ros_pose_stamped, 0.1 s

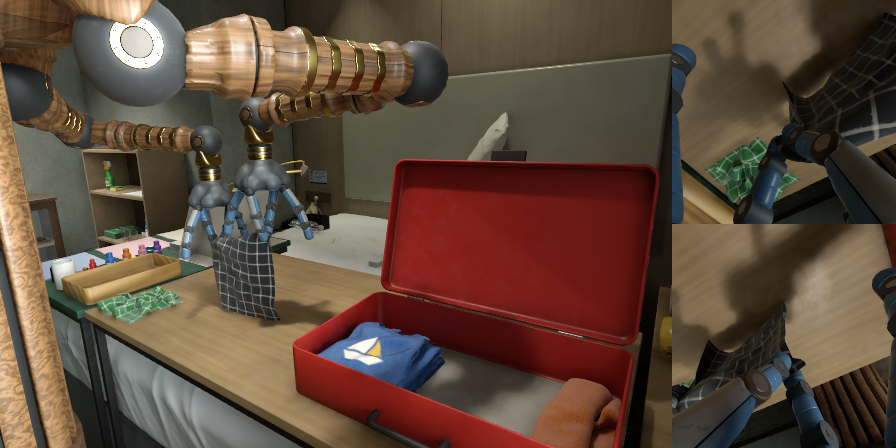R 498 31 246, 0 0 -100, -95 -30 0, 0, tips 0 -4 181, 116 0 177, -2 11 183, -116 0 177. L 494 241 186, 0 0 -100, 20 -98 0, 0, tips 0 11 182, 116 0 177, -1 -7 182, -115 0 177. Base. Camera -184 -768 502, 75 63 -23, 64 -77 -4
right_pose: {position: {x: 0.4979, y: 0.0315, z: 0.2456}, orientation: {x: 0.806, y: -0.592, z: 0.000, w: 0.001}}
right_gripper: {position: 0.0000}
right_thumb: {thumb_x: 0.0000, thumb_y: -0.0035, thumb_z: 0.1808}
right_index: {index_x: 0.1160, index_y: -0.0001, index_z: 0.1767}
right_middle: {middle_x: -0.0025, middle_y: 0.0105, middle_z: 0.1835}
right_ring: {ring_x: -0.1156, ring_y: 0.0000, ring_z: 0.1771}
left_pose: {position: {x: 0.4944, y: 0.2413, z: 0.1862}, orientation: {x: -0.995, y: -0.099, z: 0.000, w: 0.001}}
left_gripper: {position: 0.0000}
left_thumb: {thumb_x: 0.0000, thumb_y: 0.0109, thumb_z: 0.1823}
left_index: {index_x: 0.1159, index_y: 0.0003, index_z: 0.1771}
left_middle: {middle_x: -0.0009, middle_y: -0.0066, middle_z: 0.1823}
left_ring: {ring_x: -0.1153, ring_y: 0.0000, ring_z: 0.1768}
base: {forward: 0.0000, left: 0.0000, turn_left: 0.000}

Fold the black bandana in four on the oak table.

right_pose: {position: {x: 0.5081, y: 0.0314, z: 0.2287}, orientation: {x: 0.806, y: -0.592, z: 0.001, w: 0.000}}
right_thumb: {thumb_x: 0.0000, thumb_y: 0.0162, thumb_z: 0.1694}
right_index: {index_x: 0.1158, index_y: -0.0001, index_z: 0.1768}
right_middle: {middle_x: -0.0001, middle_y: -0.0212, middle_z: 0.1641}
right_ring: {ring_x: -0.1155, ring_y: 0.0000, ring_z: 0.1771}
left_pose: {position: {x: 0.4979, y: 0.2411, z: 0.1729}, orientation: {x: -0.995, y: -0.096, z: 0.000, w: 0.001}}
left_thumb: {thumb_x: 0.0000, thumb_y: -0.0129, thumb_z: 0.1685}
left_index: {index_x: 0.1156, index_y: 0.0003, index_z: 0.1772}
left_middle: {middle_x: 0.0002, middle_y: 0.0231, middle_z: 0.1645}
left_ring: {ring_x: -0.1154, ring_y: 0.0000, ring_z: 0.1768}
base: {forward: 0.0001, left: 0.0001, turn_left: 0.000}
